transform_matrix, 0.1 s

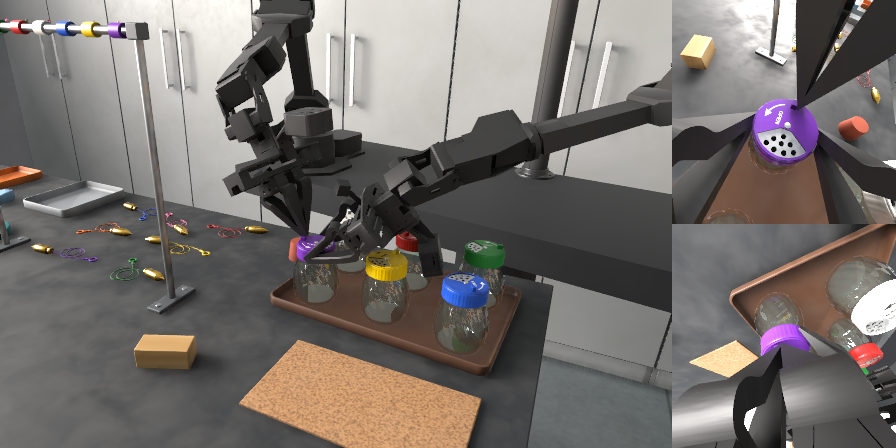R 503 -122 103, -4 50 -87, -100 1 5, 0. L 500 -99 78, 32 -70 -64, -91 -42 0, 51. Camera 971 263 363, -75 -53 -39, -58 81 2
right matrix: -0.038 -0.998 -0.041 0.503 -0.867 0.013 0.499 -0.122 -0.497 0.054 -0.866 0.103; gripper: 0.000
left matrix: 0.266 -0.909 0.321 0.500 -0.580 -0.417 -0.700 -0.099 0.770 0.000 -0.638 0.078; gripper: 0.051

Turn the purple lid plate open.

right matrix: -0.046 -0.998 -0.047 0.503 -0.870 0.017 0.492 -0.123 -0.490 0.064 -0.869 0.107
left matrix: 0.262 -0.910 0.321 0.499 -0.579 -0.415 -0.702 -0.101 0.772 -0.002 -0.636 0.079; gripper: 0.066
